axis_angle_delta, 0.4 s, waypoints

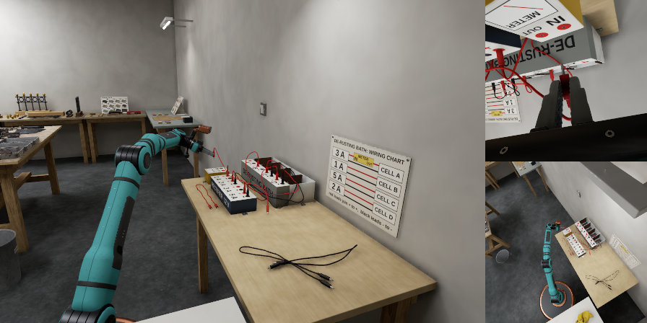R 824 639 163, 76 -48 -44, 51 86 -4, 11. Camera 77 -890 619, 51 81 -28, 85 -53 1

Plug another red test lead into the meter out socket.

position: 2.8 -5.0 -4.0; rotation: 0.80 -0.59 -0.08 1.6; gripper: 0.0
